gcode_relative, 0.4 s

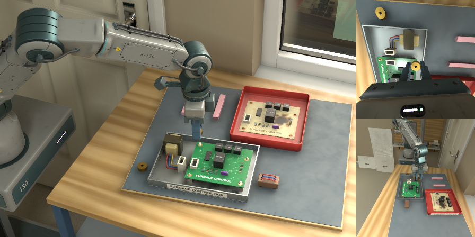R 585 157 83, 0 0 -100, -26 97 0, 24. Base. Camera 1000 -872 1122, -31 68 -67, 93 37 -5

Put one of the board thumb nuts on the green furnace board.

G91 G1 X6.0 Y-3.1 Z-10.7 A0.0 B0.1 C8.1 S17.8
